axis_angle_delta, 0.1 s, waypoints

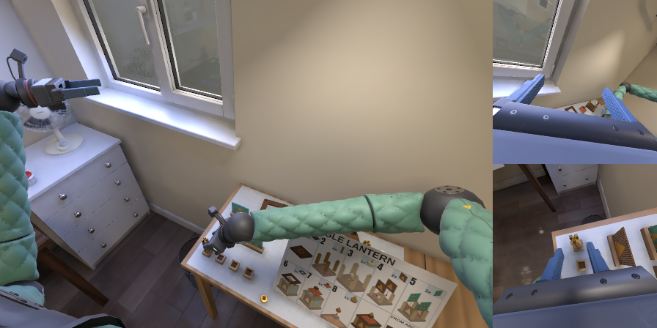R 499 277 124, 9 58 -81, 99 -16 0, 44. L 585 607 608, 70 -71 -7, -69 -70 19, 110. Base. Camera 142 33 868, 70 23 -67, 31 -95 0

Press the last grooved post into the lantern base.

right position: 0.6 3.0 -4.2; rotation: 0.12 -0.11 0.99 0.5
left position: 0.0 0.0 0.0; rotation: 0.49 -0.87 0.00 0.1
base: 0.0 0.0 0.0
